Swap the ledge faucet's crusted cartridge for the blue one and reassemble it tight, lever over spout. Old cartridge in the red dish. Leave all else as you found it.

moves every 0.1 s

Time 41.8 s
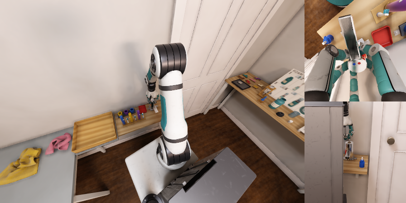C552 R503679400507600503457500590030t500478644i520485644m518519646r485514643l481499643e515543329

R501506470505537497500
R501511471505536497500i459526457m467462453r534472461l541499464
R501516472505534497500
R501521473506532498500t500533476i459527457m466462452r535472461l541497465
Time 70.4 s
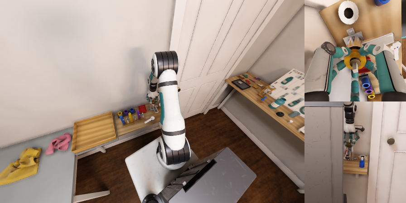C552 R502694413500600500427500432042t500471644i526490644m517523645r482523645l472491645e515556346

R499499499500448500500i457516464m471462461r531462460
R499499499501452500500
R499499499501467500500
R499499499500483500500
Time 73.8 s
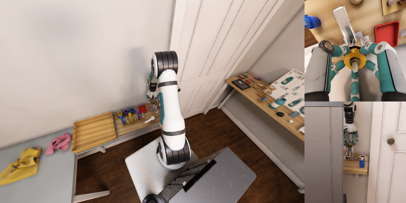C552 R502694413501600500446500584050t500467644i530489644m520526645r480527645l469490645e515556346

R500500499501552501500
R501499499500552500500
R500499499500551500500
R500499500500551500500
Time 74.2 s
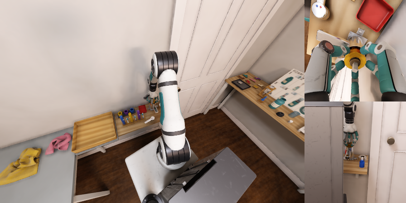C552 R502694413500600500522500598050t500468644i530489644m520526645r480527645l469490645e515556346

R501499499500552500500t500501500
R501499499500548500500
R500499499500533500500
R500499499500517500500
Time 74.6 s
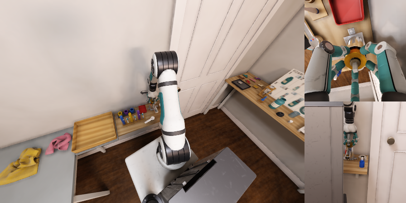C552 R502694413500600500577500563050t500468644i530489644m520526645r480527645l469490645e515556346

R501499499501507500500
hold
hold
Rt500497501i504499502m502503501r499503501l498499501
R501500500t500499502i501501502m500500501r501500501l501500501
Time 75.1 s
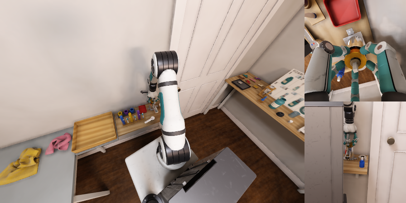C552 R502694413500600501581499558050t500468644i530489645m520527645r480527645l469490645e515556345

R501500500500499500500t500500502i499501502m499499502r502499501l502501501
Rl503501501
R500499499500498500500t500503500i497501500m497497500r502497500l500500501
R500499499500495500500t500507498i490503496m494492496r505492497l510503496
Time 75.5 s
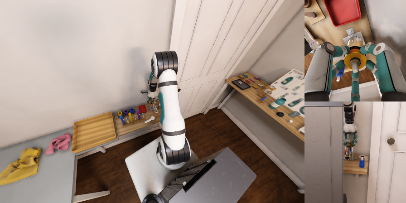C552 R503694413500600500580499559049t500468646i530490647m520526647r481527646l469490647e515556346

R500499500500489500500t500522489i470510483m481475483r518475484l531510482
R501499499500473500500t500533479i457514466m474463467r527463467l545515465
R501498499500457500500t500531480i459513469m475466470r526465469l542514468
R501498499500450500500t500529482i461512472m477468473r524467472l540513470
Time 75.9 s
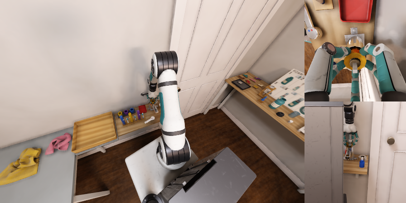C552 R503694413501600500551499586043t500471645i527492645m518523645r483524645l471491646e515556346

R501498499500448500500t500528483i462511473m477469474r523468473l540512471
R501498500500448500500r524467472
R501498500500448500500i461512472m476468473l541512470
R500498500500448500500
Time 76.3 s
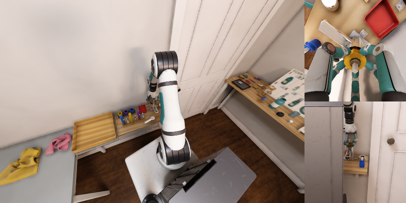C552 R503694413500600500475500597043t500471645i527491645m518523645r483525645l471491646e515556346

R500498500500448500500
R500498500500448500500
R500498500500448500500
R500498500500448500500
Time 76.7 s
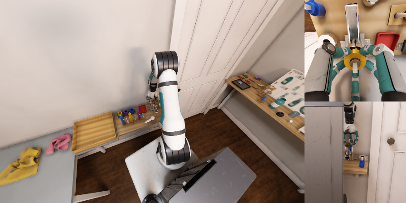C552 R503694413500600500414500550043t500471645i527491645m517523645r483524645l471491646e515556346

R500498500500448500500
R500498500500448500500
R500498500500448500500
R499498500500448500500
